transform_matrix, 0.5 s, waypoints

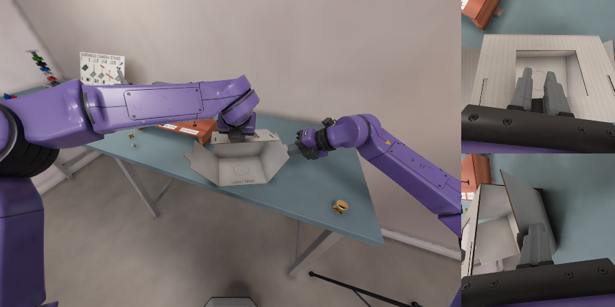R 554 -194 111, 44 55 -71, -9 -76 -64, 0. L 553 -22 181, 57 -6 -82, -11 -99 0, 20. Base. Head 0 42. Camera 134 0 480, 74 0 -67, 0 -100 0
right matrix: 0.895 -0.087 0.438 0.554 -0.342 -0.764 0.548 -0.194 0.287 -0.640 -0.713 0.111; gripper: 0.000
left matrix: 0.811 -0.112 0.574 0.553 -0.091 -0.994 -0.064 -0.022 0.578 0.000 -0.816 0.181; gripper: 0.020
base: 0.000 0.000 0.000
head: 0.000 0.732

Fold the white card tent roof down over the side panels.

right matrix: 0.895 -0.086 0.437 0.558 -0.342 -0.762 0.549 -0.159 0.286 -0.641 -0.712 0.123
left matrix: 0.804 -0.113 0.584 0.553 -0.093 -0.994 -0.065 -0.023 0.588 -0.002 -0.809 0.182
base: 0.000 0.000 -0.001
head: 0.001 0.730
